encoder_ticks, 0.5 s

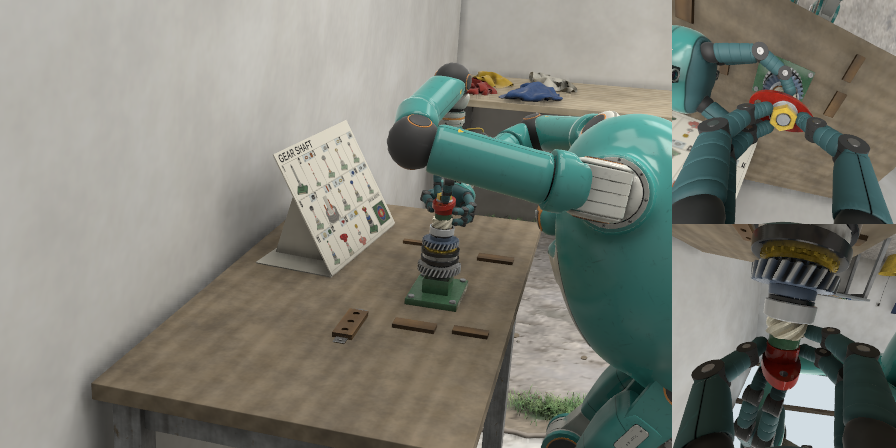R joints 68 75 -61 128 -10 19 -24, 381 -5 187, 1 99 -10, -97 -1 -23, 35, tips 0 -26 145, 12 29 146, -12 23 145. L joints 118 42 -62 110 -75 101 -154, 382 3 229, -1 1 -100, -32 95 1, 23, tips 0 21 145, 12 -20 146, -12 -19 146. Torso joints 409. Camera 60 1807 766, 28 -91 -32, -95 -31 3
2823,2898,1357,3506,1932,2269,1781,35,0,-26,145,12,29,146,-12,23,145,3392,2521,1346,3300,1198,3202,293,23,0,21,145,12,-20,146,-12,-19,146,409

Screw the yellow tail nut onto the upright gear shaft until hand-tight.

2824,2898,1358,3504,1932,2273,1780,20,0,-11,140,12,13,142,-12,14,143,3392,2522,1346,3303,1197,3200,293,42,0,30,145,12,-31,147,-12,-27,147,409
